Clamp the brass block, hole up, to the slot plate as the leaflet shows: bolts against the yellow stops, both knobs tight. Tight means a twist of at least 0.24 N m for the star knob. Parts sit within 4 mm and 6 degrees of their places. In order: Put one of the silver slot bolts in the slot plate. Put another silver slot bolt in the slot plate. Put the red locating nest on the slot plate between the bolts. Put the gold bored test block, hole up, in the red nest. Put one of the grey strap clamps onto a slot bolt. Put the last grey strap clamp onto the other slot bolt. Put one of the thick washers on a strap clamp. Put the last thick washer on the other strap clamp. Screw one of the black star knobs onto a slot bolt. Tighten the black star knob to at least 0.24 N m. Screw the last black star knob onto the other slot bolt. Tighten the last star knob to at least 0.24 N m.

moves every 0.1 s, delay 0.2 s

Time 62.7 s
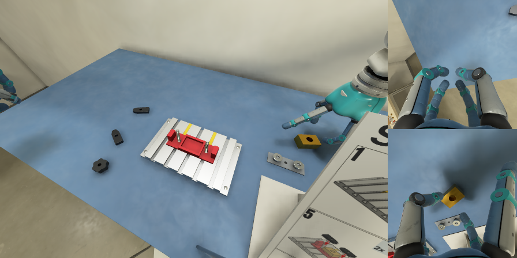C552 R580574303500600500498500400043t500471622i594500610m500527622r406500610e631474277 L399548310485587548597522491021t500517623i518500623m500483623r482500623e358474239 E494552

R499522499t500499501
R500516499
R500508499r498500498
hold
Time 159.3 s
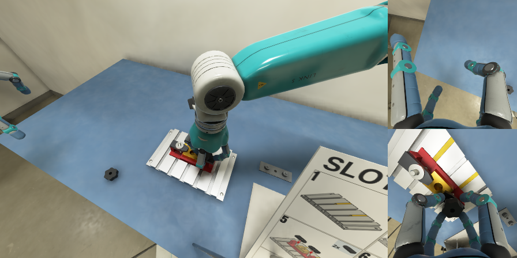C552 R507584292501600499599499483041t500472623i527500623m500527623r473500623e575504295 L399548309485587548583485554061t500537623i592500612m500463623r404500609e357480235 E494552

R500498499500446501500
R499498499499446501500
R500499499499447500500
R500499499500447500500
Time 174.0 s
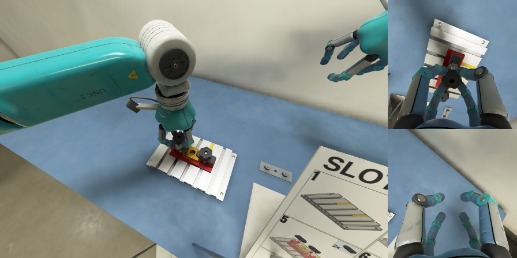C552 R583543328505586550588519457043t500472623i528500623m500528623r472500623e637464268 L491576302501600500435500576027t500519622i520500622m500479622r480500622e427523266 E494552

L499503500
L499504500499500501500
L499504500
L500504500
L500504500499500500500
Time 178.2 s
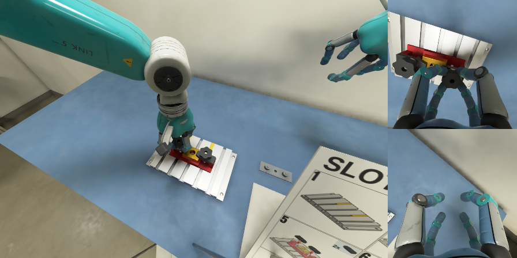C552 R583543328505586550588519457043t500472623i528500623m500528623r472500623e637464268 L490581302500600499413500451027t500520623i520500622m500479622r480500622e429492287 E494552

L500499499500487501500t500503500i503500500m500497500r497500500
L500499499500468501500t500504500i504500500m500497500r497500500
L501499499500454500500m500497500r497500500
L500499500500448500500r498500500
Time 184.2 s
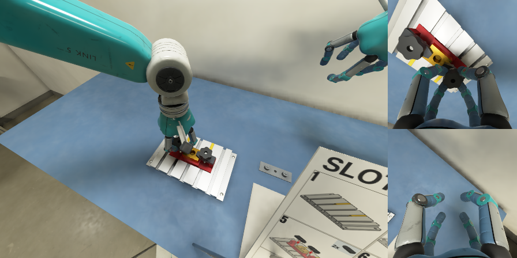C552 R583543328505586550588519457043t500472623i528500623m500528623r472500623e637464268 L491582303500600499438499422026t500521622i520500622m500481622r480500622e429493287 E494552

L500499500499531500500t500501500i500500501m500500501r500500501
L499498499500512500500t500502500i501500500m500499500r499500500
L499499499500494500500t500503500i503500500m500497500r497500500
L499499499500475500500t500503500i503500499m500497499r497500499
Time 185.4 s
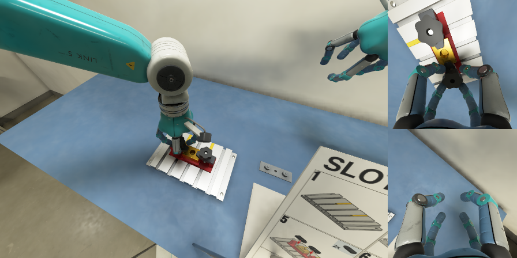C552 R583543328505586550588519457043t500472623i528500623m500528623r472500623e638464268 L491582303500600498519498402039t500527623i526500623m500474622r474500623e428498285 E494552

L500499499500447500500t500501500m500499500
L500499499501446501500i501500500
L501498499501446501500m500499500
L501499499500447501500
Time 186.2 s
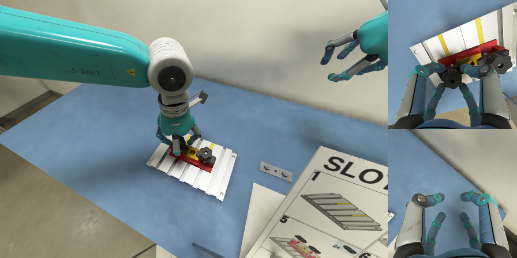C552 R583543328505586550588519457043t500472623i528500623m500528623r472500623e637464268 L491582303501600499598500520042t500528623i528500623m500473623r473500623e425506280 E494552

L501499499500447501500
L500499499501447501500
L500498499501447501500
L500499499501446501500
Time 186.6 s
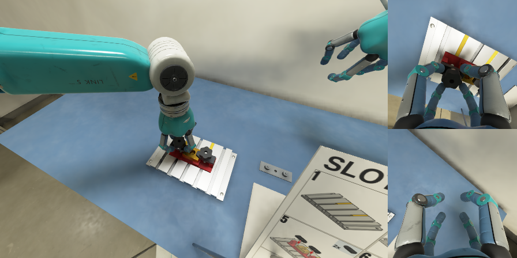C552 R583543328505586550588519457043t500472623i528500623m500528623r472500623e637464268 L491581303500600499555501583042t500528623i528500623m500473623r473500623e425513275 E494552

L500499499500446501500
L500499499500447501500
L500499499501447501500i499500500r501500500
L500499499501455501500t500492500i495500500m500508500r505500500
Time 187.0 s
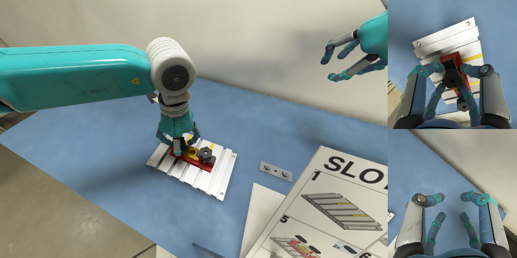C552 R583543328505586550588519457043t500472623i528500623m500528623r472500623e637464268 L491581303500600498479502598042t500528623i528500623m500473623r473500623e426518271 E494552

L501499499500469500500t500490500m500510500e505510490
L500499500500484500500t500495500i495500500m500504500r505500500
L500499499500494500500t500498500i495500500m500505500r506500500
Lt500501500i495500500m500500499r505500500
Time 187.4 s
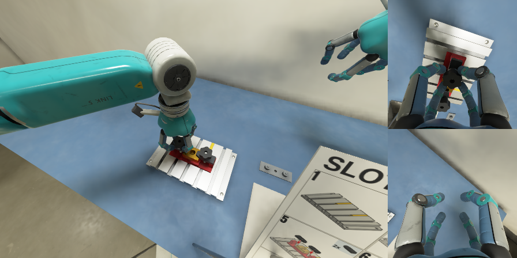C552 R583543328505586550588519457043t500472623i528500623m500528623r472500623e637464268 L491582303501600499436501577029t500521623i523500623m500478623r477500623e428522267 E494552

Lt500495499i494500498m500507498r506500498
Lt500489495i486500493m500515493r514500493
L500499500500505500500t500483492i479500488m500522489r521500488
L500499500500512500500i479500488m500522488r521500488
L500498500500526500500
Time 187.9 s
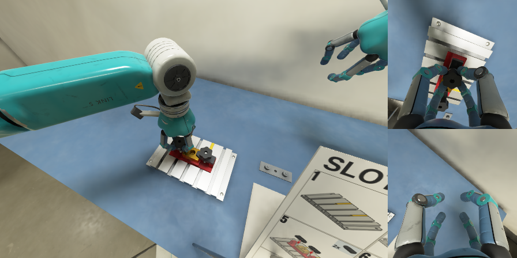C552 R583543328505586550588519457043t500472623i528500623m500528623r472500623e637464268 L491582302500600499435501576027t500520623i520500623m500480623r480500623e428522267 E494552

L500498499500541500500i480500489
L500498499500551499500
L500498499500554499500
L500499500500553499500
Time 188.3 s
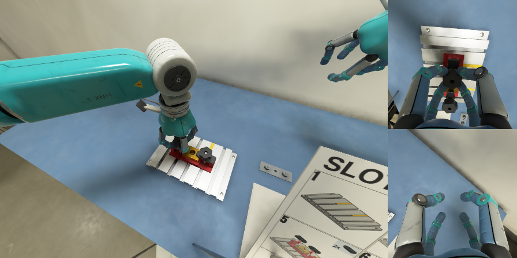C552 R583543328505586550588519457043t500472623i528500623m500528623r472500623e637464268 L491582303500600499476501597026t500520623i520500622m500480622r480500623e426518271 E494552

L500499500500553499500
L500498499499553499500e498489508
L500498499499554499500
L500499500500554499500
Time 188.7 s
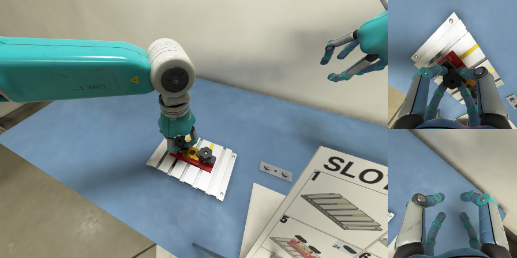C552 R583543328505586550588519457043t500472623i528500623m500528623r472500623e637464268 L491582303500600499552500585026t500520623i520500622m500480622r480500623e425512276 E494552

L500499500500553499500
L500498499500553499500
L500498499500554499500
L500498499499554499500
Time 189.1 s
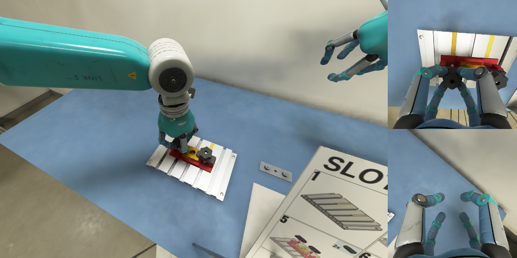C552 R583543328505586550588519457043t500472623i528500623m500528623r472500623e637464268 L491582303500600499597500523026t500520623i520500622m500480622r480500623e425506280 E494552

L500499499499554499500
L500499499500554499500
L500498499500553499500
L500498500499553499500e503492504
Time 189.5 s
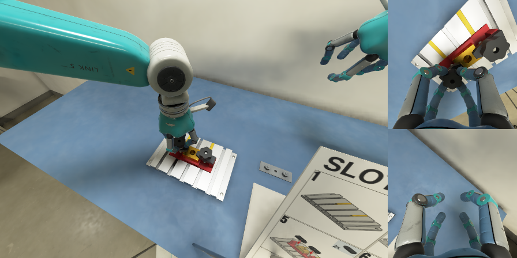C552 R583543328505586550588519457043t500472623i528500623m500528623r472500623e637464268 L491582303501600498585499447026t500520623i520500622m500480622r480500623e427501283 E494552

L500499500499554499500
L500499499500554499500
L500498499500554499500
L500498499500554499500
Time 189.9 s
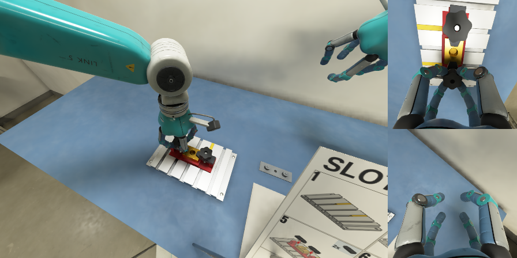C552 R583543328505586550588519457043t500472623i528500623m500528623r472500623e637464268 L491582303501600498522498402026t500520623i520500622m500480622r480500623e428497285 E494552

L500498499500554500500
L500498499500554500500
L500499499500553499500i481501490m500520490r519501489
L499499500499544499500t500492497i490501496m500510496r510501496
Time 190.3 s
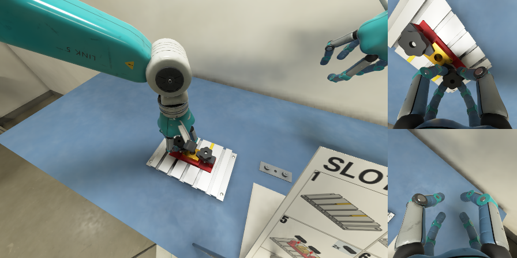C552 R583543328505586550588519457043t500472623i528500623m500528623r472500623e637464268 L491582302500600499446499416026t500520623i520500622m500480622r480500623e430493287 E494552

L499498500500531500500t500501500i500500501m500500501r500500501
L500498499500512500500t500502500i501500500m500499500r499500500
L500499499500495500500t500503500i503500500m500498500r498500500
L500499499500475501500t500503499i503500499m500497499r497500499
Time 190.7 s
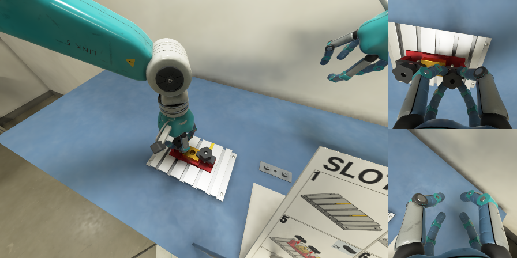C552 R583543328505586550588519457043t500472623i528500623m500528623r472500623e637464268 L491582303500600499409500458029t500521623i521500623m500479623r479500624e431491288 E494552

L500499500500458501500t500505500i505500500m500494500r494500500e496509496
L500499499500449501500r495500500
L499499499500447501500
L500499499501447501500
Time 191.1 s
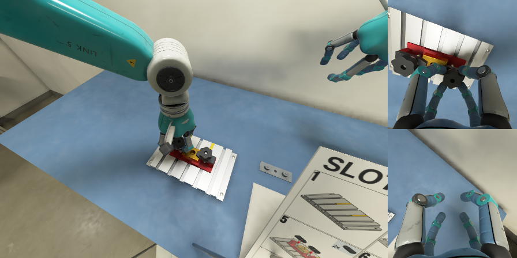C552 R583543328505586550588519457043t500472623i528500623m500528623r472500623e637464268 L491582303500600498436499423037t500526623i525500623m500475623r475500623e429494286 E494552

L500499499501446501500i501500500
L500499499501446501500
L500498499500446501500
L501498499500447500500
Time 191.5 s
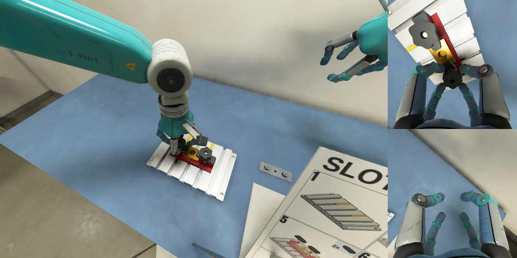C552 R583543328505586550588519457043t500472623i528500623m500528623r472500623e637464268 L490582302500600498509498400041t500527623i527500623m500472623r473500623e428497285 E494552

L500499499501447500500
L500499499501447501500
L500499499500446501500
L501499499500446501500e497515491
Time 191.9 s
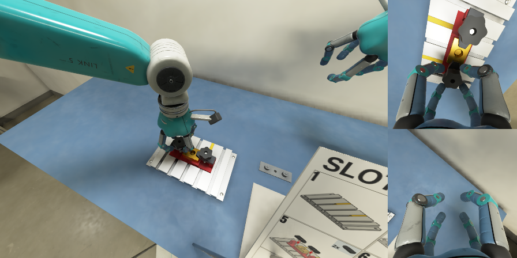C552 R583543328505586550588519457043t500472623i528500623m500528623r472500623e637464268 L491582303501600499577498436041t500527623i527500623m500472623r473500623e426501283 E494552

L500499499501446501500
L500499499501446501500
L500498499500447501500
L501499499500447501500
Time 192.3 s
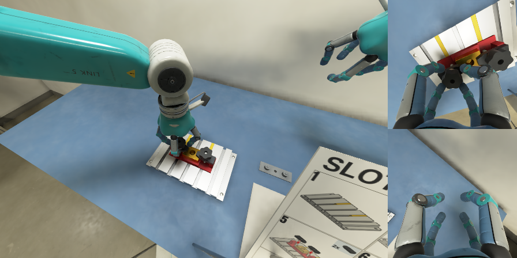C552 R583543328505586550588519457043t500472623i528500623m500528623r472500623e637464268 L491582303501600499599499510041t500527623i527500623m500472623r473500623e425507279 E494552

L501499499501446501500
L500499499501446501500
L500498499501446501500
L500499500500446501500
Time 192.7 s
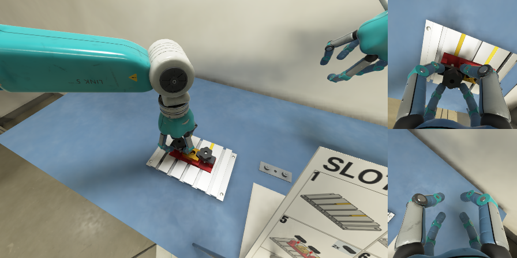C552 R583543328505586550588519457043t500472623i528500623m500528623r472500623e637464268 L491582303500600499563500578041t500527623i527500623m500472623r473500623e425512276 E494552

L500499499500447501500
L500499499501447501500
L501498499501447501500t500499500i499500500r501500500e505517485
L501498499500455500500t500495500i495500500m500509500r505500500
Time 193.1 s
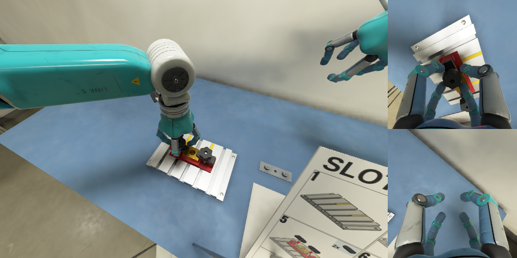C552 R583543328505586550588519457043t500472623i528500623m500528623r472500623e637464268 L491582303500600499489501599041t500527623i527500623m500472623r473500623e426518271 E494552

L500499499500469500500m500510500
L500499500501483501500t500495500i495500500m500505500r505500500
Lt500495500i495500500m500505500r505500500
L500499499500499500500t500500499i495500500m500500499r505500500
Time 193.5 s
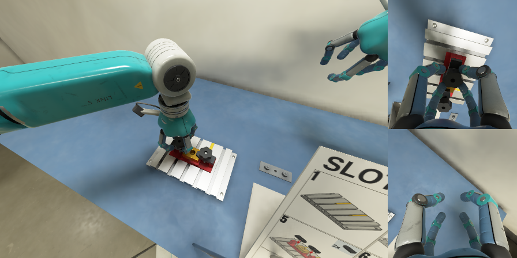C552 R583543328505586550588519457043t500472623i528500623m500528623r472500623e637464268 L491582303501600499437501577031t500523623i524500623m500479623r476500623e428522267 E494552

Lt500496498i494500498m500507497r505500498
Lt500490495i486500493m500515492r513500493
L500499500500505500500t500484493i479500489m500522489r521500489
L500499500500513500500t500484492i478500488m500523488r521500488
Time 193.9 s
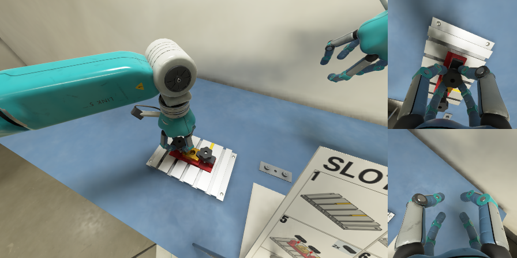C552 R583543328505586550588519457043t500472623i528500623m500528623r472500623e637464268 L491582302500600499435501576029t500522623i521500624m500480623r479500623e428522267 E494552

L500498500500526500500t500484493i479500489m500522489r521500489
L500499499500541499500m500521489
L500498500500550499500
L500498499500553499500
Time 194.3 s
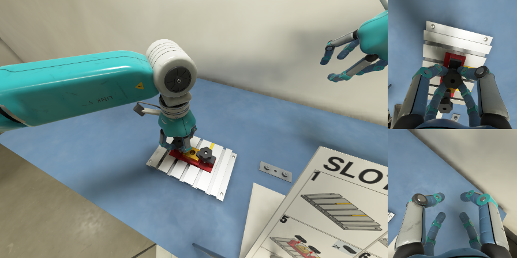C552 R583543328505586550588519457043t500472623i528500623m500528623r472500623e637464268 L491582303500600499458501591026t500521623i520500623m500481622r480500622e427519270 E494552

L500499499500554499500
L500499499499554499500
L500499500499553499500t500487494i482500491m500518491r517500492
L500499500500553499500
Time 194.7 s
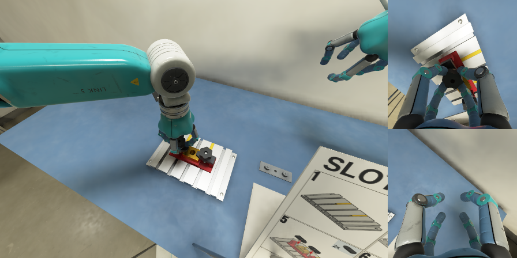C552 R583543328505586550588519457043t500472623i528500623m500528623r472500623e637464268 L491582302500600499535501594026t500521623i520500622m500481622r480500622e425513275 E494552

L500499499500553499500e500489507
L500499499500554499500
L500499499500554499500
L500499499499554499500
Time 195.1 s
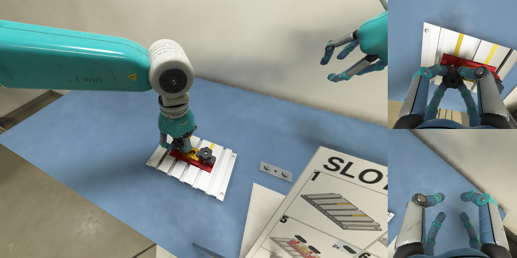C552 R583543328505586550588519457043t500472623i528500623m500528623r472500623e637464268 L491582303500600499591500542027t500521623i520500622m500481622r480500622e425507279 E494552

L500499500499553499500
L500499500500553499500
L500499499500554499500
L500499499500554500500e503492505
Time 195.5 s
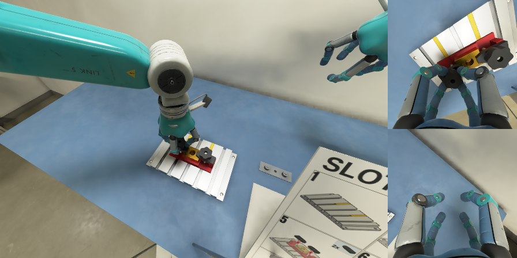C552 R583543328505586550588519457043t500472623i528500623m500528623r472500623e637464268 L491583303501600499594499465027t500521623i520500622m500481622r480500622e426502282 E494552

L500499499500554500500
L500499499499554499500
L500499499499553499500
L500499499500553499500
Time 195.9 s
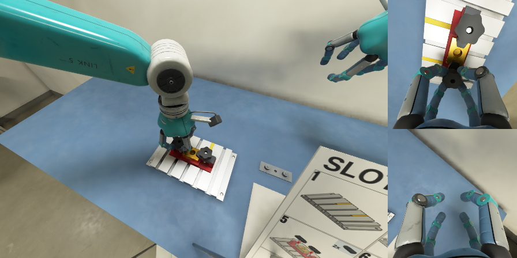C552 R583543328505586550588519457043t500472623i528500623m500528623r472500623e637464268 L491582303500600499540499408027t500521623i520500622m500481622r480500622e428497285 E494552

L500498499500554500500
L500499499500554500500
L500499500499553499500
L499498499499553499500t500488494i483500491m500517492r517500492
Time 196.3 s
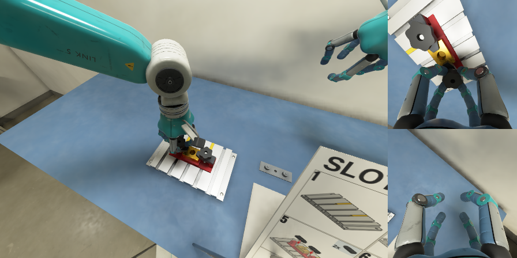C552 R583543328505586550588519457043t500472623i528500623m500528623r472500623e637464268 L491582303500600499463499407027t500521623i520500622m500481622r480500622e430493287 E494552

L499499499500545500500t500494498i491500497m500509497r508500497
L500499499500531500500t500501500i500500501m500500501r500500501
L500499500500512500500t500502500i502500500m500499500r498500500
L499499500500494500500t500503500i502500500m500497500r497500500
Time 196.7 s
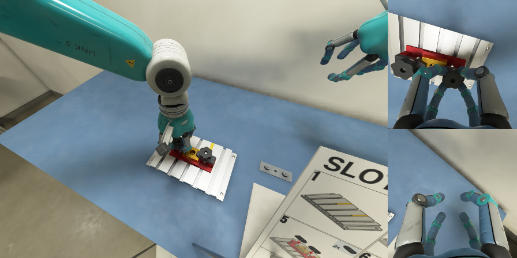C552 R583543328505586550588519457043t500472623i528500623m500528623r472500623e637464268 L491582302500600498412500452028t500521623i521500623m500480623r479500623e431491288 E494552

L499499499500475501500t500503499i503500499m500497499r497500499e497507497
L500499499500459501500t500503500i504500500m500496500r497500500
L500499499501449501500
L500499500501447501500m500497500r497500500
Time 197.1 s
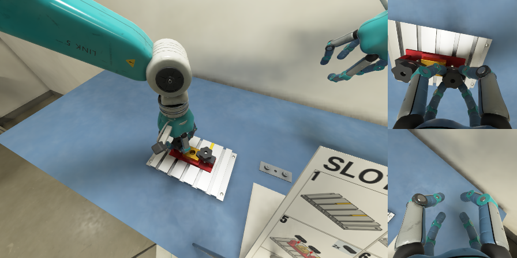C552 R583543328505586550588519457043t500472623i528500623m500528623r472500623e637464268 L491582302500600498422499437034t500525623i524500623m500477623r476500623e430493287 E494552

L501499499500447500500t500501500i502500500m500497500
L500499499500447500500r498500500
L500498499501447501500t500501500
L500498499501446501500
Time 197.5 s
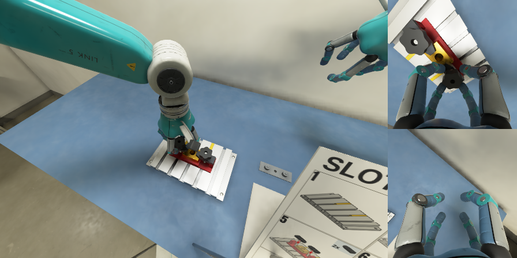C552 R583543328505586550588519457043t500472623i528500623m500528623r472500623e637464268 L491583303501600498489498401039t500527623i527500623m500474623r474500623e428496285 E494552

L501498499501446501500
L500499499500446501500
L500499499500446500500
L500499499501446500500
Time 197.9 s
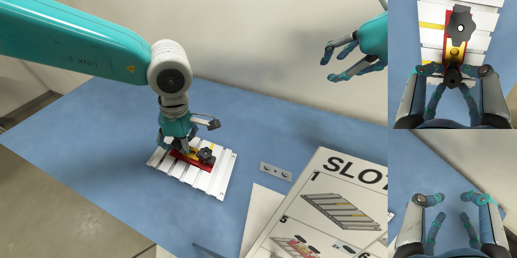C552 R583543328505586550588519457043t500472623i528500623m500528623r472500623e637464268 L491582303500600499563499422041t500527623i527500623m500473623r473500623e427500284 E494552

L500499499501447501500
L500499499500447501500
L501499499500446501500e498515491
L501499499501446501500
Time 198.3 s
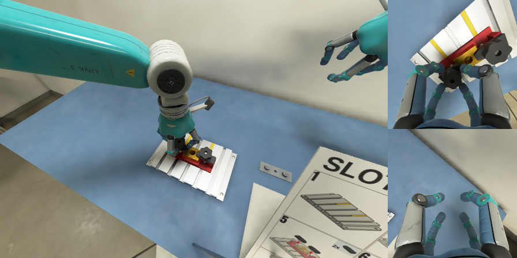C552 R583543328505586550588519457043t500472623i528500623m500528623r472500623e637464268 L491582303501600499599499490041t500527623i527500623m500473623r473500623e426504281 E494552

L500499499501447501500r499500500
L500498499501447501500
L500498499500447501500
L501499499500447500500
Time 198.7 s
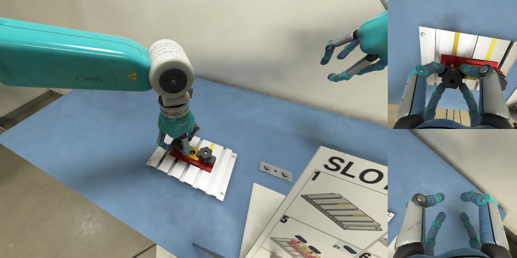C552 R583543328505586550588519457043t500472623i528500623m500528623r472500623e637464268 L491582303500600499577500564041t500527623i527500623m500473623r473500623e425510277 E494552

L500499499501446501500
L500499499501446501500
L501499500500447501500e504516486
L501499499500447501500
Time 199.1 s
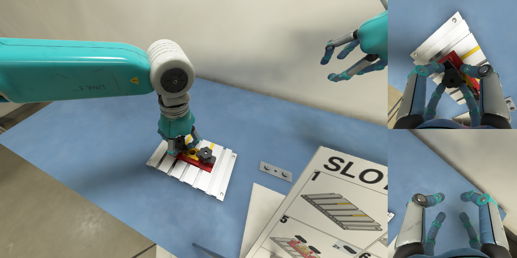C552 R583543328505586550588519457043t500472623i528500623m500528623r472500623e638464268 L491582303500600499508501600041t500527623i527500623m500473623r472500623e426516273 E494552

L500499499500455501500t500491500i491500500m500508500r509500500
L500499499501469501500t500498499i497500499m500503499r503500499
L500499499501483500500t500492497i488500496m500511496r511500496
L500498500500494500500t500496500i495500500m500504500r504500500
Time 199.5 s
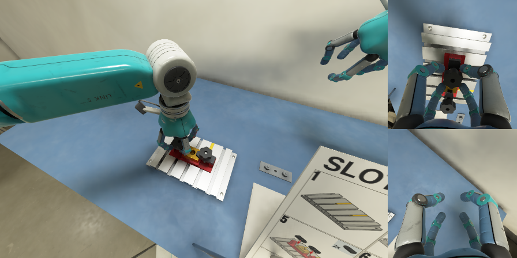C552 R583543328505586550588519457043t500472623i528500623m500528623r472500623e637464268 L491582303500600498442501582034t500524623i524500623m500476623r475500623e428521268 E494552

Lt500500501i502500501m500499501r497500501
Lt500498499i494500498m500505498r506500498
L500499499t500491495i485500492m500515493r515500493
L500499499500505500500i485500493m500514494r514500494
